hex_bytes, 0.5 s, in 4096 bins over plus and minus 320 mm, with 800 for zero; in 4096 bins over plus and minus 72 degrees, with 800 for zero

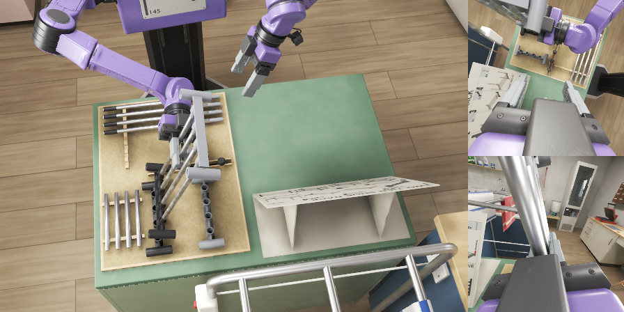R -119 1079 561, 11 0 -99, -93 -35 -11, 16. L 29 974 731, -41 87 -27, -28 15 95, 74. Base. Camera 1357, 1 88 47, 100 -1 0

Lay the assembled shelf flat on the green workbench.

7EC6A86DC80081543CFFF8127E783F7E483F80635A800800800
